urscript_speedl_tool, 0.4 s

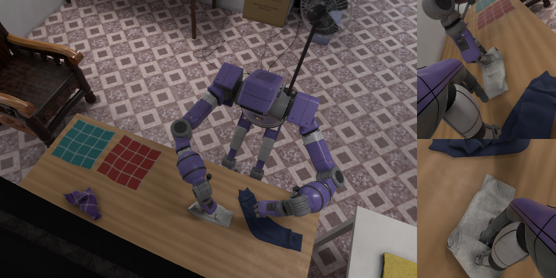R -10 1329 428, -43 87 24, 73 49 -48, 5, tips 16 34 125, 24 56 126, 6 54 126, -10 43 56. L 258 1222 361, 0 100 -1, 98 0 -18, 24, tips 15 -19 124, 15 -74 125, 7 -43 74, -10 -40 66. Base. Camera 2184, 1 86 52, 100 -1 0

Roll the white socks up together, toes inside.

speedl(in_tool([0.009, 0.047, -0.005, 0.45, -0.13, -0.27]), a=5) # right
rq_move(255) # right
set_thumb([0.000, 0.000, 0.000]) # right
set_index([0.000, 0.000, 0.000]) # right
set_middle([0.000, 0.000, 0.000]) # right
set_ring([0.000, 0.000, 0.000]) # right
speedl(in_tool([0.000, 0.000, 0.000, 0.00, 0.00, 0.00]), a=5) # left
rq_move(191) # left
set_thumb([0.000, 0.000, 0.000]) # left
set_index([0.000, 0.000, 0.000]) # left
set_middle([0.000, 0.000, 0.000]) # left
set_ring([0.000, 0.000, 0.000]) # left
set_base([0.000, 0.000, 0.000])
